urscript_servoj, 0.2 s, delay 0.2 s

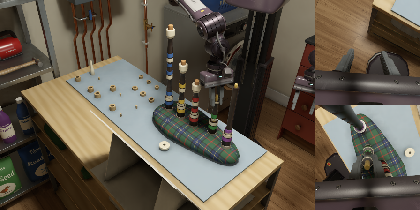R joints 74 -2 -86 59 -73 -16 90, 528 103 221, 10 17 -98, 84 -55 0, 19. L joints 59 97 -122 131 -8 -38 100, 260 352 141, 34 6 -94, 18 -98 0, 56. Torso joints 929. Base. Camera 1388 502 903, -63 -49 -60, -61 79 0
servoj([1.2859, -0.0285, -1.5026, 1.0344, -1.2782, -0.2838, 1.5623]) # right
rq_move(210) # right
servoj([1.0260, 1.7017, -2.1361, 2.2836, -0.1387, -0.6662, 1.7460]) # left
rq_move(125) # left
set_torso([0.929])
set_base([0.000, 0.000, 0.0000])

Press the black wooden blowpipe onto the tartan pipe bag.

servoj([1.2705, -0.0375, -1.5141, 1.0085, -1.2559, -0.2852, 1.5427]) # right
rq_move(254) # right
servoj([1.0280, 1.6998, -2.1341, 2.2808, -0.1447, -0.6641, 1.7504]) # left
